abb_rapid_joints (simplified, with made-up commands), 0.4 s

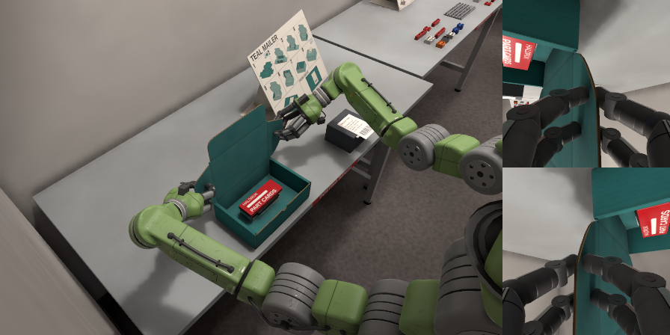R joints 17 24 27 51 91 -109 -129, 681 -158 157, 36 76 -54, -90 43 1, 0, tips 18 -11 146, 18 3 145, -18 10 146, -18 -5 146. L joints 16 23 32 47 90 -108 -131, 683 155 157, 36 -76 -55, 90 43 -1, 0, tips 19 10 146, 18 -5 146, -18 -11 145, -18 5 145. Torso joints 766. Base. Camera 167 495 893, 48 -49 -73, -73 -68 -2
T_ROB_R: MoveAbsJ [16.6,24.5,27.3,51.1,91.3,-109.3,-128.9], v10, fine, tool0;
T_ROB_R: g_MoveTo 0.0;
T_ROB_R: Set_thumb [18.3,-11.1,146.1];
T_ROB_R: Set_index [18.4,3.5,145.4];
T_ROB_R: Set_middle [-18.4,9.8,146.2];
T_ROB_R: Set_ring [-18.4,-5.2,145.7];
T_ROB_L: MoveAbsJ [16.1,22.7,32.4,46.5,90.1,-107.7,-130.7], v10, fine, tool0;
T_ROB_L: g_MoveTo 0.0;
T_ROB_L: Set_thumb [18.5,10.3,146.0];
T_ROB_L: Set_index [18.4,-4.6,146.3];
T_ROB_L: Set_middle [-18.4,-11.0,145.4];
T_ROB_L: Set_ring [-18.4,4.6,144.8];
Set_torso [766.5];
Set_base [0.0,0.0,0.0];

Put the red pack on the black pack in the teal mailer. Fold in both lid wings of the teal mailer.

T_ROB_R: MoveAbsJ [11.6,-4.0,37.3,79.3,69.4,-86.9,-114.7], v300, fine, tool0;
T_ROB_R: Set_thumb [18.3,-0.3,141.9];
T_ROB_R: Set_index [18.4,-9.6,138.4];
T_ROB_R: Set_middle [-18.4,-7.0,138.5];
T_ROB_R: Set_ring [-18.4,8.8,138.2];
T_ROB_L: MoveAbsJ [11.4,-6.1,43.2,73.6,69.4,-85.4,-116.9], v300, fine, tool0;
T_ROB_L: g_MoveTo 0.4;
T_ROB_L: Set_thumb [18.5,-0.5,140.9];
T_ROB_L: Set_index [18.4,11.2,138.3];
T_ROB_L: Set_middle [-18.4,1.6,140.3];
T_ROB_L: Set_ring [-18.4,-7.2,138.4];
